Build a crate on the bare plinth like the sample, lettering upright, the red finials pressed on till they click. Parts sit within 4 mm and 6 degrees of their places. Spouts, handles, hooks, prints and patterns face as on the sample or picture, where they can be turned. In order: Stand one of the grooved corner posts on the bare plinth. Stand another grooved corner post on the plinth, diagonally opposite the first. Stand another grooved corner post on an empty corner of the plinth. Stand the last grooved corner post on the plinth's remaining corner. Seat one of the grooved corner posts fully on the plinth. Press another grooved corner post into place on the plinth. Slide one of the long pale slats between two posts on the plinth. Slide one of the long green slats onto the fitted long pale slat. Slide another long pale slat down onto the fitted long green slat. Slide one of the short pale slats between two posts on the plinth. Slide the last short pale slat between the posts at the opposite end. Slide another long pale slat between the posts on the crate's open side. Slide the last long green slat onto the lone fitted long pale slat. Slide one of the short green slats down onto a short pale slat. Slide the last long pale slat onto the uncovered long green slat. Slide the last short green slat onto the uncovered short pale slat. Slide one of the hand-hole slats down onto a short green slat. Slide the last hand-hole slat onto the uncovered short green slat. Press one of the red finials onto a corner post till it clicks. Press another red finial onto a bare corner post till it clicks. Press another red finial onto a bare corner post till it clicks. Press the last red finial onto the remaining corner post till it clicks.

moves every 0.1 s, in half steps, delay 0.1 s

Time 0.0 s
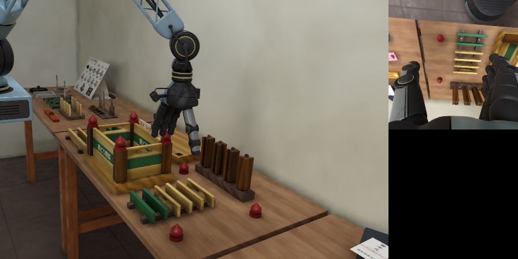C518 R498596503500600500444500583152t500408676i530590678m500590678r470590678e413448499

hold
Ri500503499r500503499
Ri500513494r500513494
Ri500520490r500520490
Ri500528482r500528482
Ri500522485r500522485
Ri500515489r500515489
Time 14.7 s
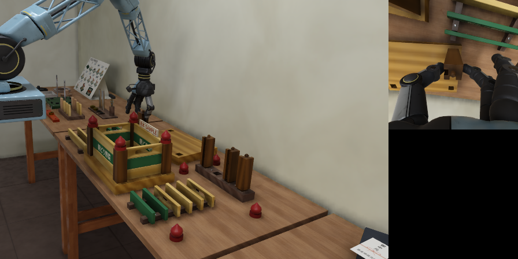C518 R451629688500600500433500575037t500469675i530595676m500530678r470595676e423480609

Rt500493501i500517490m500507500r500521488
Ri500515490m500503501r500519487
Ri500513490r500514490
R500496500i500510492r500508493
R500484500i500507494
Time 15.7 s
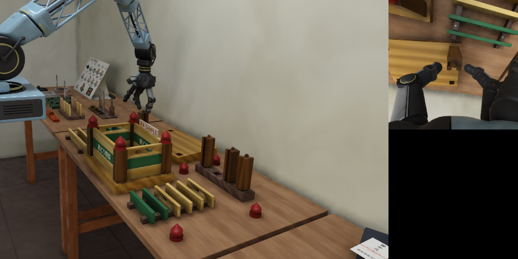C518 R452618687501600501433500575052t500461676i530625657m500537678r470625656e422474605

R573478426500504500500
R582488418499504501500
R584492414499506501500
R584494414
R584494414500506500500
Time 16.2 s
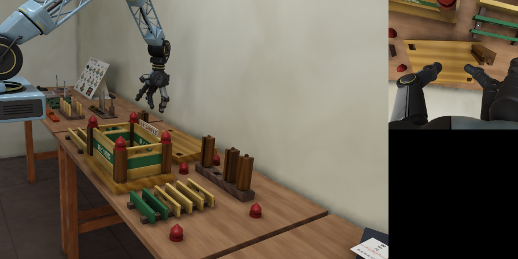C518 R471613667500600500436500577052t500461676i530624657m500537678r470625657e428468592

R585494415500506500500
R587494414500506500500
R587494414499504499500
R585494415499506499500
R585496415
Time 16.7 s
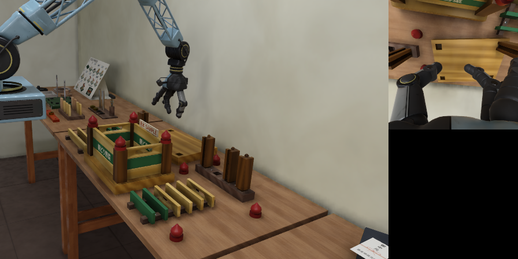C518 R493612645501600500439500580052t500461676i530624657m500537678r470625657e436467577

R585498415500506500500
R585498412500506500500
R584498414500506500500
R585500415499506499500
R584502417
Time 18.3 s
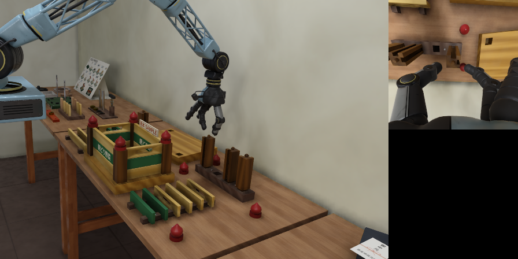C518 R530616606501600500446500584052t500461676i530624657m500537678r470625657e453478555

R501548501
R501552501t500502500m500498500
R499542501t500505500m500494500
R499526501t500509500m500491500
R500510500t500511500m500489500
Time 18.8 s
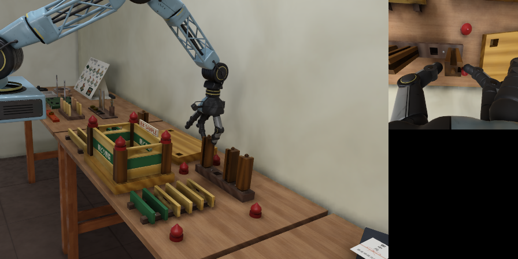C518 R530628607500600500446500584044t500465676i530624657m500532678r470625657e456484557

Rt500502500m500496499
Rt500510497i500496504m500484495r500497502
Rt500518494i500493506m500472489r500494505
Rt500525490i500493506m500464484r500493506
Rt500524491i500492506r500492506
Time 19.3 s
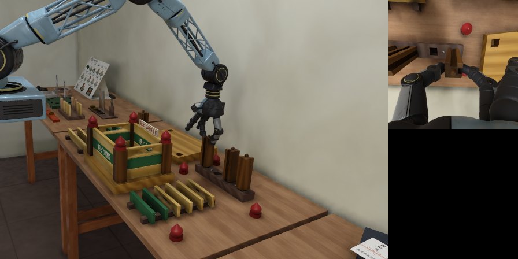C518 R530628607501600500446500584030t500471675i530620661m500524677r470621660e457484557

Rt500524491i500492506m500466484r500492506
Rt500523492i500492506r500492506
Ri500492505m500467485r500492505
Ri500492505r500492505
R500492500i500493504r500492505
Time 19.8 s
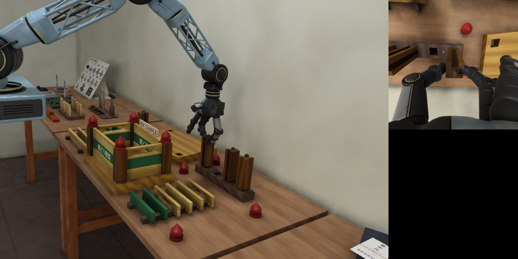C518 R530628607501600500446500584025t500474675i530608670m500522676r470609669e457484557

R500480500i500493504r500492505
R499460501i500494503r500492504
R500438503
R502430523500498500500i500496502
R504444553i500496502r500496502
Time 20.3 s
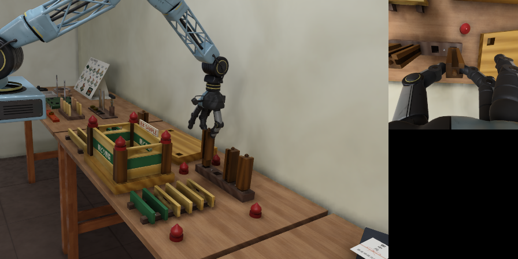C518 R530619607501600500446500584025t500474675i530600674m500522676r470598675e454480556

R508464584500494500500
R510480604499492501500
R510486612500490500500
R509490615500490500500
R509492615500490500500
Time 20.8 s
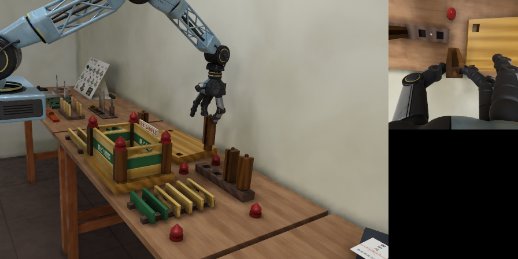C518 R532611631500600500440500580025t500474675i530596676m500522676r470594677e453484567

R509494615500490500500
R510498610501490499500i500498500
R509504602501492499500
R507514580
R506528551500498497500
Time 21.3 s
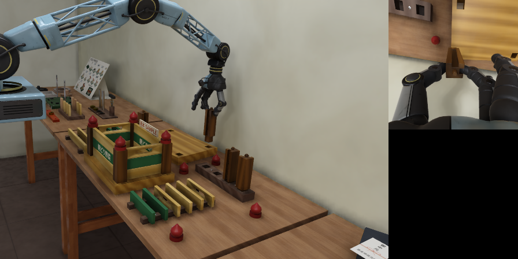C518 R535611659500600500434500575025t500474675i530594676m500522676r470594677e455499585

R503532521
R501524504
R500512500
R499504501
hold
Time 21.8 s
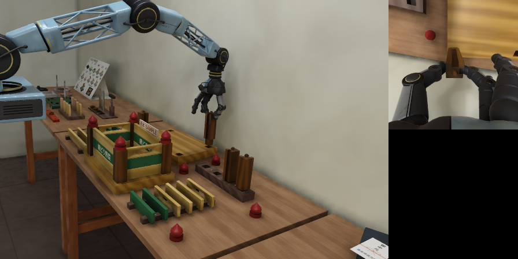C518 R536617663501600500434501575025t500474675i530594676m500522676r470594677e455507590

hold
hold
R501502499501500501500
R503506500504500502500
R503510500504500502500
R501512499
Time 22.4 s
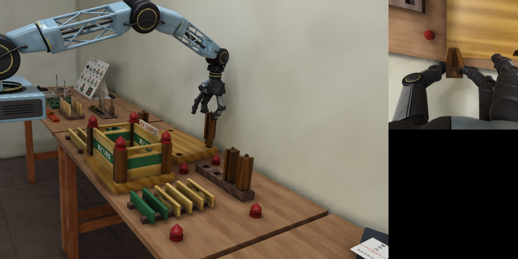C518 R536618664500600501434499575025t500474675i530594676m500522676r470594677e456508590

R500518500501500501500
R500524500
R500530500
R500530500
R499540499
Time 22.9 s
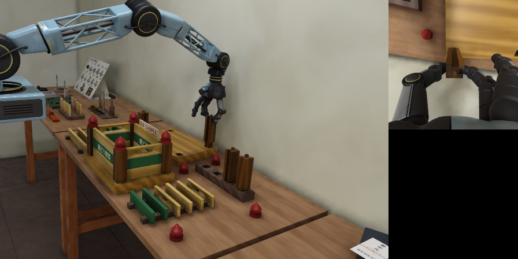C518 R536622664499600502434498575025t500474675i530594676m500522676r470594677e457511590

R499546499
R499548499
R499544499
R499542499
R499538499
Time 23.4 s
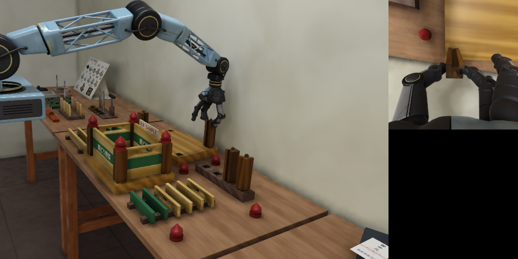C518 R536627664500600503434498575024t500474675i530594676m500522676r470594677e458514590

hold
hold
R499532499
R499536499
R499536499
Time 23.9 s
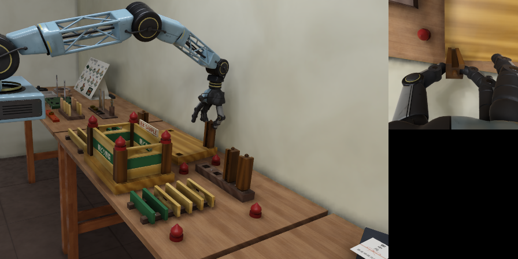C518 R536629664500600503434497575024t500474675i530594676m500521675r470594677e458515590

hold
hold
R499518499
R499506499t500517494m500476491
R499504499t500506498m500491498
Rt500500499m500499500
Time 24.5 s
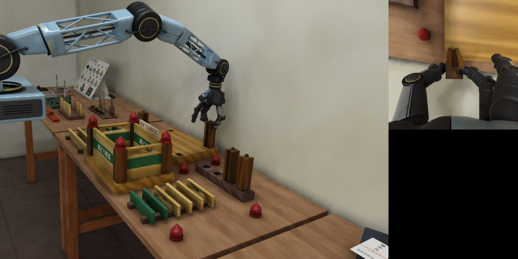C518 R536629664499600503434497575024t500473675i530594676m500521675r470594677e458515590

Rt500500499m500501500
Rt500500499
Rt500499500m500501500
Rt500498500i500502499m500504501r500502499
Rt500493500i500511495m500511502r500511494
Rt500489501i500517491m500517504r500517491
Rt500492501i500521488m500520504r500519489
Ri500518488m500520504r500517488
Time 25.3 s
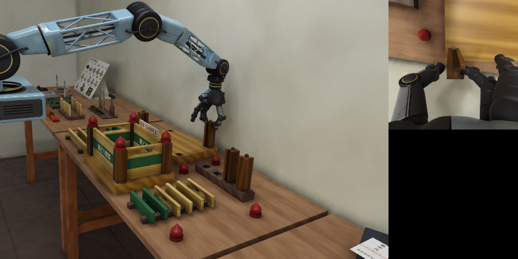C518 R536629664499600502434498575036t500466675i530603672m500526675r470603672e458515590

Ri500513490m500519504r500512491
R496502501i500508493m500519504r500510492
R496492504m500519504
R496476504m500519503r500503497
R494450503500500500500m500519502
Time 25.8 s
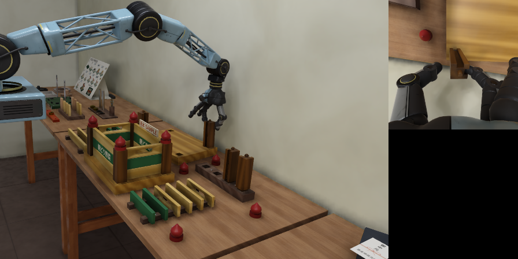C518 R537628663499600502434498575049t500462676i530623658m500534678r470624658e458514590

R497428494500502500500i500501499
R508428464500512500500m500508499r500504497
R518456427500522500500m500491499
R526478401501536501500m500486498r500503497
R526486391500548503500m500487499
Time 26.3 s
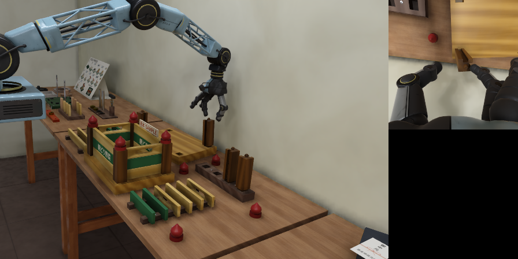C518 R538615656500600502440499580065t500462676i530624657m500550679r470624658e456503585

R527492387499556501500
R530496387499558501500m500497500
R532494386499558501500
R529494385499558501500
R529494385497558500500
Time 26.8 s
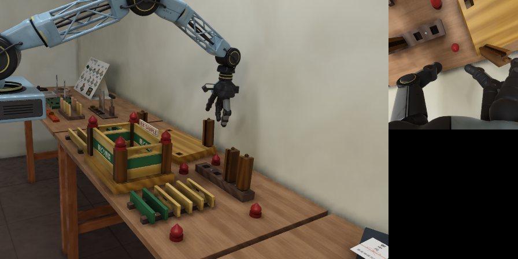C518 R545613627500600502484498599052t500462676i530625657m500537678r470625657e457492571

R529496385497558500500
R530494387500558500500
R530496387500558500500
R529498385499556501500
R529498385499556501500
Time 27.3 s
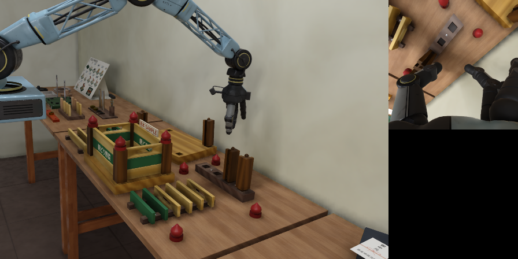C518 R552612598501600501536499593052t500462676i530625657m500537678r470625657e457487560

R530498387499558501500
R530498387499556501500
R530504390499550501500
R527508395499540501500
R520516420500526500500
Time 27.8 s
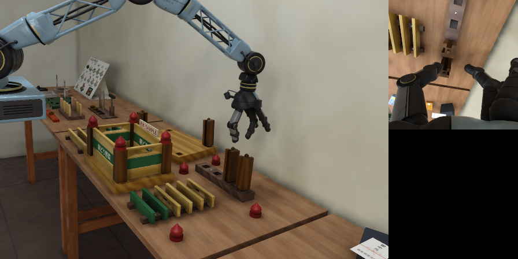C518 R560611569500600500576500565052t500462676i530625657m500537678r470625657e459487550

R513522448499514499500
R504524480
R502518496
R500510500
hold
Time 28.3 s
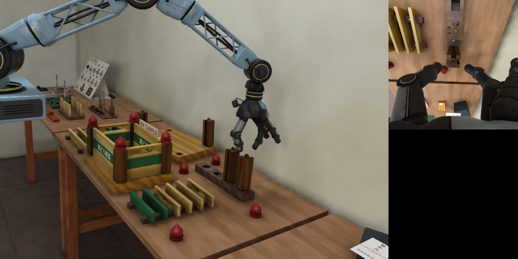C518 R563616557500600500584500555052t500462676i530625657m500537678r470625657e462490546

hold
hold
R500514500
R500530500
R500546500
R500550500t500501500m500498500
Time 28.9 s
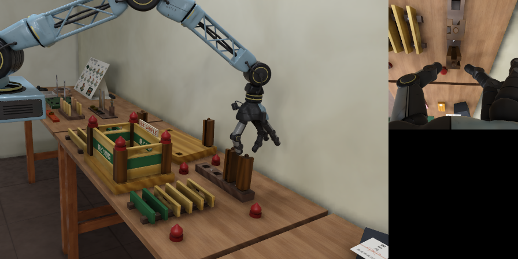C518 R563621557500600499584500555052t500462676i530625657m500537678r470625657e464494546

R500540500t500505500m500494500
R500526500t500508500m500491500
R500512500t500511500m500489500
Rt500501500m500498500
Rt500507498i500497503m500489497r500497503
